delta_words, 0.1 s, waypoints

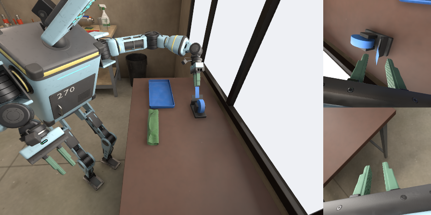R -292 478 248, 52 79 -31, -51 0 -86, 24. L 234 497 807, 6 79 -61, -8 62 78, 36. Base. Camera 634, 2 65 76, 100 -3 0

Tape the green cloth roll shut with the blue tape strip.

R right 1 down 1 away 1 tipaway 0 L down 11 near 8 tipaway 0 B500500500
